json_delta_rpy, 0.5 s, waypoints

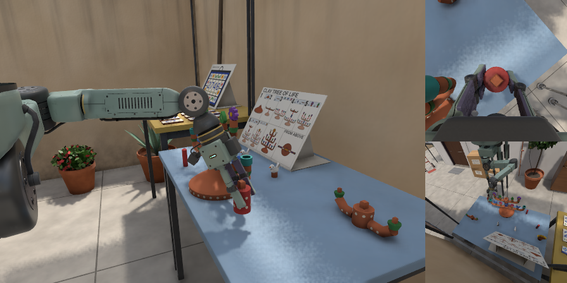R 632 200 97, 33 -28 -90, -64 -77 0, 41. Base. Camera 386 -325 408, 31 91 -29, 94 -34 -5

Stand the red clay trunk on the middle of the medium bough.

{"arm": {"position": {"x": -53.1, "y": 101.3, "z": 126.5}, "rotation": {"roll": 0.1, "pitch": -0.3, "yaw": 0.6}, "grip": 0.25}}
